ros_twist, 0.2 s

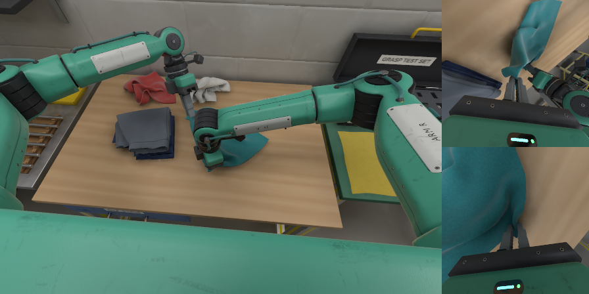R 454 70 816, 0 1 -100, -90 -44 0, 11. L 571 145 935, -42 -25 -87, -60 -64 48, 5. Base. Head 5 57. Camera 125 7 1441, 54 5 -84, 9 -100 0

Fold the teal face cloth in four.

right_twist: {linear: {x: 0.010, y: 0.005, z: -0.002}, angular: {x: 0.00, y: 0.00, z: 0.00}}
right_gripper: {position: 0.007}
left_twist: {linear: {x: 0.000, y: 0.000, z: 0.000}, angular: {x: 0.00, y: 0.00, z: 0.00}}
left_gripper: {position: 0.000}
cmd_vel: {linear: {x: 0.000, y: 0.000}, angular: {z: 0.00}}
head: {pan: 0.00, tilt: 0.00}
